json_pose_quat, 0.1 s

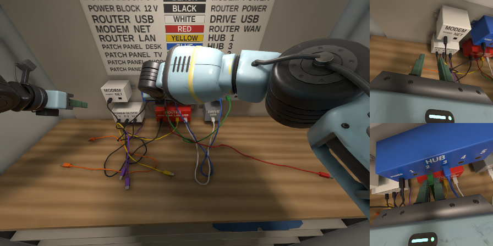R 673 83 190, 70 0 -71, -1 -100 -1, 14. L 590 381 223, 77 -8 -64, -9 -100 1, 34. Base. Head 0 40. Camera 188 0 476, 76 0 -64, 0 -100 0
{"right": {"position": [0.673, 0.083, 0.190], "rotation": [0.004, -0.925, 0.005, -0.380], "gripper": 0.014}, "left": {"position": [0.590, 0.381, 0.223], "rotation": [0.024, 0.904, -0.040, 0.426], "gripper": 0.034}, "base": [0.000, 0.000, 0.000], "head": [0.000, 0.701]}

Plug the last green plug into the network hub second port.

{"right": {"position": [0.679, 0.083, 0.191], "gripper": 0.000}, "left": {"position": [0.590, 0.381, 0.222], "rotation": [0.024, 0.903, -0.040, 0.426]}}
